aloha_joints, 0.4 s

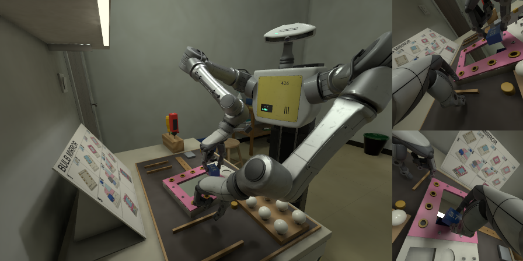R joints 107 28 -106 100 -111 74 -57, 577 2 87, 1 0 -100, 92 -38 1, 18, tips 15 27 134, 16 73 135, 7 49 68, -11 46 60. L joints 95 46 -134 83 41 31 50, 714 120 49, 7 -25 -97, -27 93 -26, 27, tips 14 -21 134, 16 -81 135, 7 -47 81, -11 -43 71. Torso joints 685. Base. Camera 1000 444 426, -59 -75 -29, -77 63 -5
[1.655, 0.812, -2.341, 1.446, 0.720, 0.543, 0.875, 0.26, 0.014, -0.021, 0.134, 0.016, -0.081, 0.135, 0.007, -0.047, 0.081, -0.011, -0.043, 0.071, 1.875, 0.484, -1.849, 1.743, -1.930, 1.290, -1.001, 0.17, 0.015, 0.027, 0.134, 0.016, 0.073, 0.135, 0.007, 0.049, 0.068, -0.011, 0.046, 0.060, 0.685, 0.000, 0.000, 0.000]

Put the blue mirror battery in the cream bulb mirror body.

[1.655, 0.811, -2.341, 1.445, 0.720, 0.543, 0.875, 0.26, 0.013, -0.021, 0.134, 0.016, -0.082, 0.135, 0.006, -0.047, 0.080, -0.011, -0.043, 0.072, 1.908, 0.353, -1.796, 1.895, -1.951, 1.361, -0.852, 0.03, 0.016, 0.046, 0.129, 0.019, 0.055, 0.130, 0.007, 0.048, 0.068, -0.011, 0.046, 0.061, 0.685, 0.000, 0.000, 0.000]
